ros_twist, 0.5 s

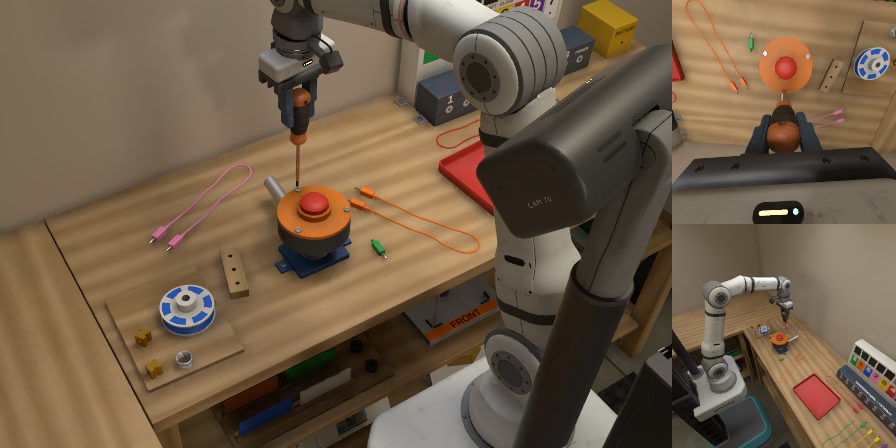R 560 75 1128, 1 -1 -100, -15 99 -1, 31. Base. Camera -334 593 1920, 59 -39 -71, -53 -84 2

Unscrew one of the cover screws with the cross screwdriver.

twist: {linear: {x: 0.004, y: 0.006, z: 0.000}, angular: {x: 0.02, y: 0.00, z: -2.18}}
gripper: {position: 0.022}
cmd_vel: {linear: {x: 0.000, y: 0.000}, angular: {z: 0.000}}
